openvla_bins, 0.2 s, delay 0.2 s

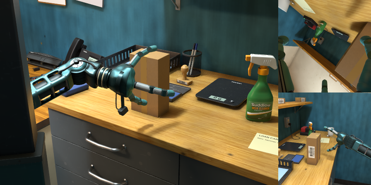R 58 -33 1203, 91 2 41, -38 -35 86, 148, tips 0 -103 140, 89 51 140, -89 51 140. Camera 1524, -2 -91 -40

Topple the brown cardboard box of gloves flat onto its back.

106 125 144 132 107 108 255 128 128 128 128 128 128 128 128 128
